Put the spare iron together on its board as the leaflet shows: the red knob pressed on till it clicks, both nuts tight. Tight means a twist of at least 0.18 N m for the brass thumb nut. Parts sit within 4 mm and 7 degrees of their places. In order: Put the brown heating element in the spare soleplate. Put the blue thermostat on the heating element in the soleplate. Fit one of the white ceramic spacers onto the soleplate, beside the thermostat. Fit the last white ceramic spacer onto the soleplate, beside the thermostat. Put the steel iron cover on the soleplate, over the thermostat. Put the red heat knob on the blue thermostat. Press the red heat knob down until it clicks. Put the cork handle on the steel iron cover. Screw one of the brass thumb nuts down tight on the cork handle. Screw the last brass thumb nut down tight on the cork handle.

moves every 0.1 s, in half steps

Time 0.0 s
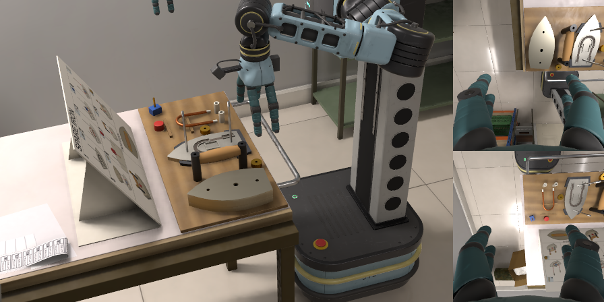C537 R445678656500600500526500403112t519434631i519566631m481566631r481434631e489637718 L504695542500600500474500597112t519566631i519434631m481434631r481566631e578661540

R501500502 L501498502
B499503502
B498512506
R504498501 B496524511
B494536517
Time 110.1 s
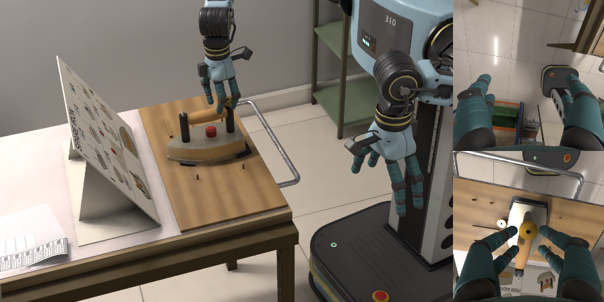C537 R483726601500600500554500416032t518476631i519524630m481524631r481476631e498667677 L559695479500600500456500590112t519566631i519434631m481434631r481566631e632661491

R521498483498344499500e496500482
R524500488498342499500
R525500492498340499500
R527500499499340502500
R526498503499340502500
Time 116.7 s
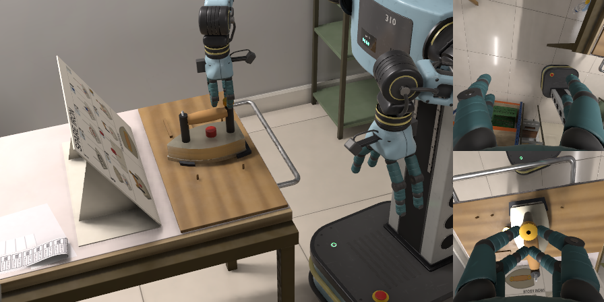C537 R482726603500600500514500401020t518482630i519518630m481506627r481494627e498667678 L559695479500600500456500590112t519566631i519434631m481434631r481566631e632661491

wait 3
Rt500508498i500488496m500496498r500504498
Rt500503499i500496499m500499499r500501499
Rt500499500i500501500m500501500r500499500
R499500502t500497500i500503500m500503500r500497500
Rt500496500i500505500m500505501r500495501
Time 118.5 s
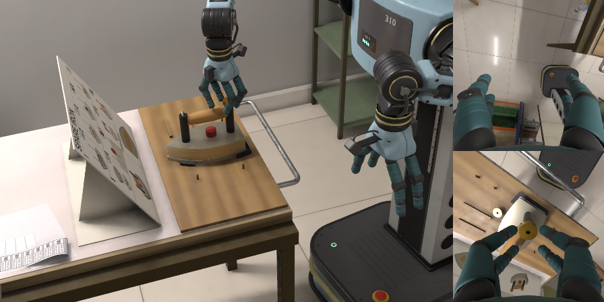C537 R484726600500600500583500444033t519476631i519525631m481524631r481476631e498667676 L559695479500600500456500590112t519566631i519434631m481434631r481566631e632661491

R524500494500340500500e498500491
R525498499500340500500
R526498503500340500500
R525498507500340500500
R524500513500340500500
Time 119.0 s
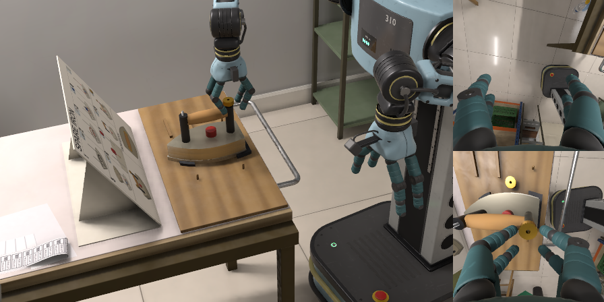C537 R489726600500600500591500542033t519476631i519525631m481524631r481476631e498668676 L559695479500600500456500590112t519566631i519434631m481434631r481566631e632661491

R520500518500340500500
R517500521500340500500
R512500524500340500500e504504522
R507500527500340500500e506502524
R503498528500340500500
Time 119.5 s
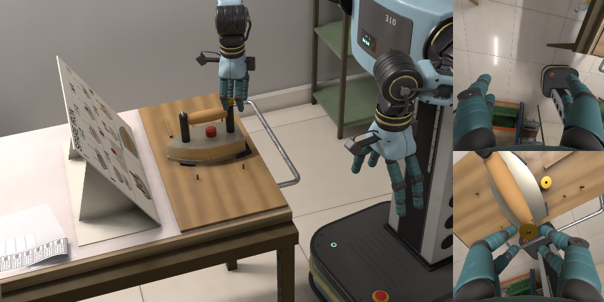C537 R491726603500600500509500600033t519476631i519525631m481524631r481476631e498669679 L559695479500600500456500590112t519566631i519434631m481434631r481566631e632661491

R499498527500340500500
R493498525500340500500
R488500522500340500500
R484500521500340500500e504506516
R481500516500340500500e502502507
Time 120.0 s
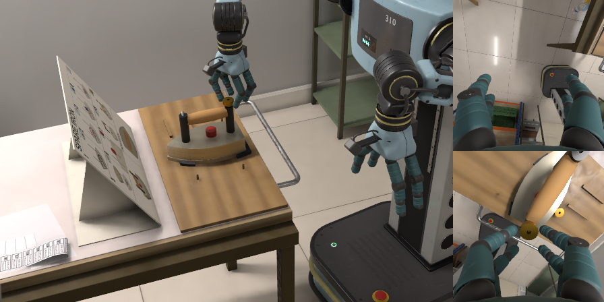C537 R490726607500600500419500559033t519476631i519525631m481524631r481476631e499671683 L559695479500600500456500590112t519566631i519434631m481434631r481566631e632661491

R478500513500338500500e501498502
R476500506500338500500
R475500501500340500500
R476498496500340500500
R479498492499340502500
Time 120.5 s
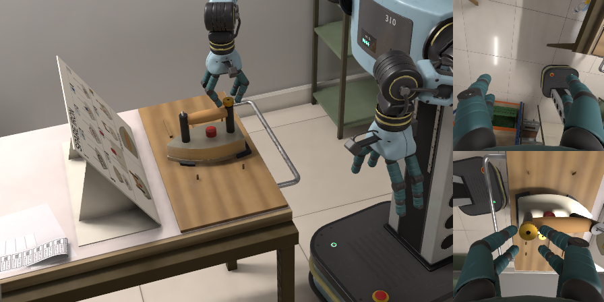C537 R485726608501600500408500460033t519476631i519525631m481524631r481476631e499671684 L559695479500600500456500590112t519566631i519434631m481434631r481566631e632661491

R483498487499340502500
R486498484499346502500t500506500i500495500m500494500r500505500
R491500487500386500500t500510500i500489500m500490500
R496500493500430500500t500505500m500495500r500505500
Rt500499500i500499500m500495500r500505500
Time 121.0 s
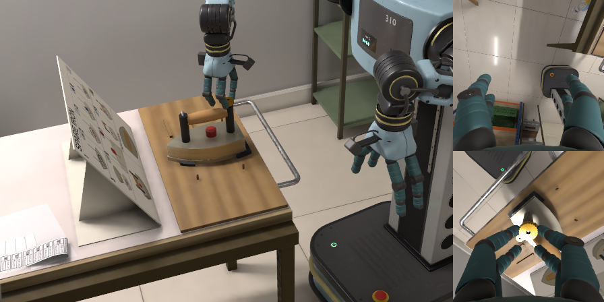C537 R483726605500600500464500407023t519480632i519520632m481517631r481481631e498673681 L559695479500600500456500590112t519566631i519434631m481434631r481566631e632661491

Ri500501500m500497500r500505500
Rt500504499i500495498m500497499r500503499
Rt500509498i500488497m500492497r500508497
Rt500513496i500482494m500487494r500513494
R501500504500508500500i500481493m500487494r500513494
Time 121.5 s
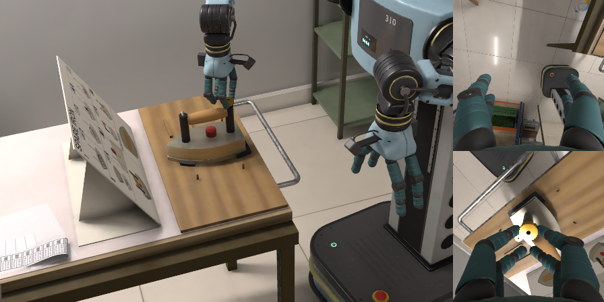C537 R483726605500600500467500406021t519482631i519519631m481507627r481492628e498673681 L559695479500600500456500590112t519566631i519434631m481434631r481566631e632661491

R504500509500546500500t499512496i500481493m500491496r500509496e501492502
R507498514500592500500m500495498r500505498e504490509
R514498518500630500500
R518498519500648500500t500512496
R521500516500656500500
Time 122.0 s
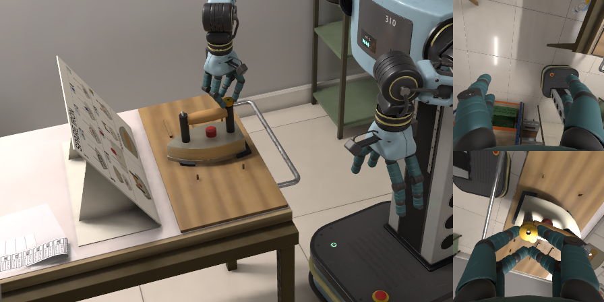C537 R485726607500600500417500444021t518482631i519519631m481506627r481493627e499672683 L559695479500600500456500590112t519566631i519434631m481434631r481566631e632661491

R524500513500658500500
R525500507500660500500
R526500503500660500500e501490502
R526500497500660500500
R525498492500660500500
